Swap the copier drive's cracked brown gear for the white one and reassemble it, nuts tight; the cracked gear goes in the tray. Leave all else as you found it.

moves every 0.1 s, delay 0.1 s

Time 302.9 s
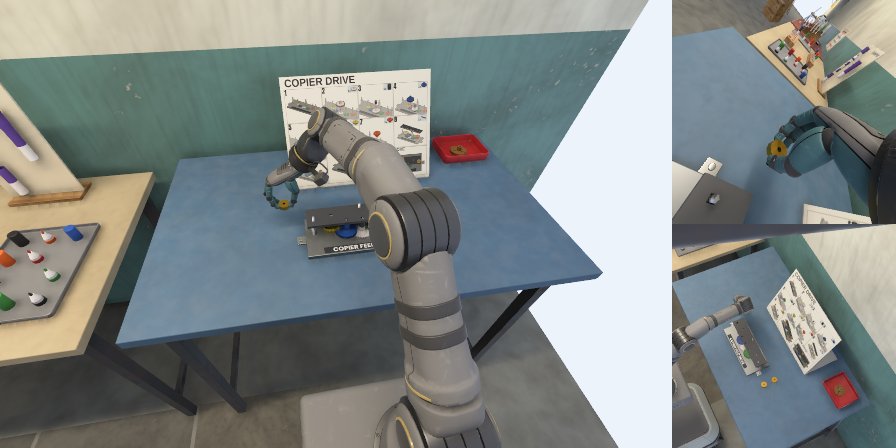C547 R470622381500600500400500497019t513524604i520555605m505556605e522568311 E491547

R533500488499455500500
R532501488499459500500
R531502489500465500500
R524502491500474500500
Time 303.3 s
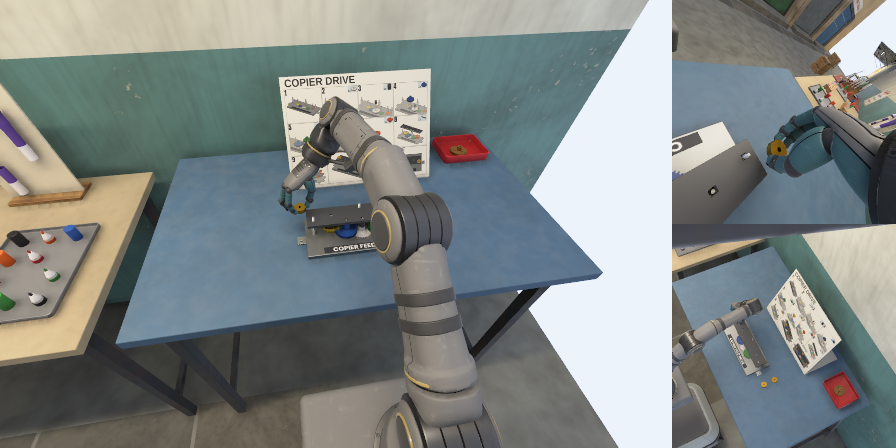C547 R480622377500600500414500449019t513524604i520555605m505556605e524576318 E491547

R515501494
hold
hold
hold
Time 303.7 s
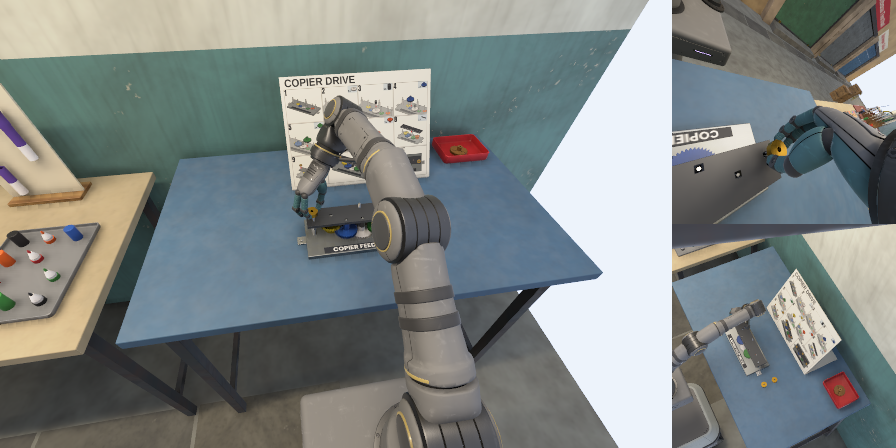C547 R486622375500600500428500431019t513524604i520555605m505556605e525578320 E491547

hold
R501501500
R502502500
R502503500
R502504500
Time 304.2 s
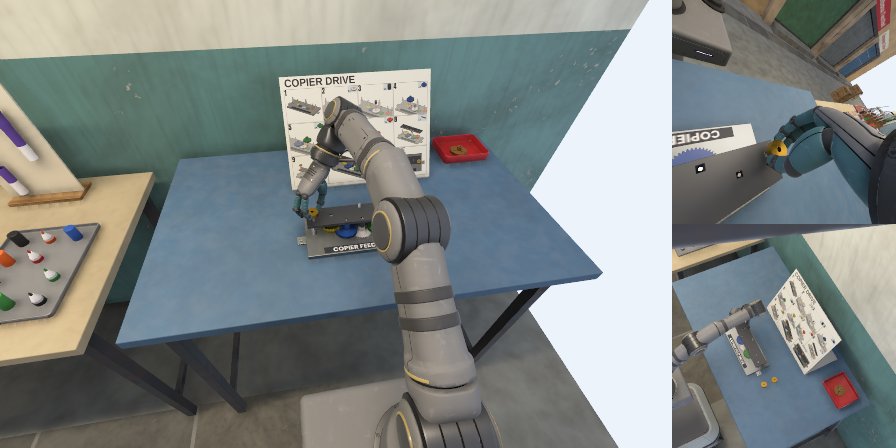C547 R486623375500600500428500431019t513524604i520555605m505556605e525578320 E491547

R501505500
R501506500
R501506500
R501506500
